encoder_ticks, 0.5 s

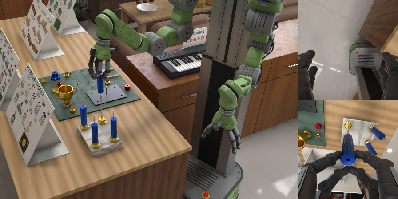R joints 14 0 67 64 105 164 15, 549 -310 1072, 22 -5 -97, 23 97 0, 21, tips 18 -18 146, 18 18 146, -18 7 146, -18 -3 146. L joints 10 -35 63 86 119 149 -162, 383 252 908, 0 0 -100, 0 -100 0, 126, tips 18 74 147, 18 -74 147, -18 -74 147, -18 74 147. Torso joints 757. Base. Camera 1532 731 1956, -65 -49 -58, -63 78 4
2202,2052,2806,2781,3248,3916,2218,21,18,-18,146,18,18,146,-18,7,146,-18,-3,146,2165,1647,2759,3026,3399,3748,210,126,18,74,147,18,-74,147,-18,-74,147,-18,74,147,757,0,0,2048

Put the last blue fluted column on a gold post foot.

2202,2048,2776,2804,3290,3871,2260,6,18,-6,141,18,0,139,-18,-11,137,-18,16,136,2165,1651,2750,3029,3404,3741,215,126,18,74,147,18,-74,147,-18,-74,147,-18,74,147,759,0,0,2048
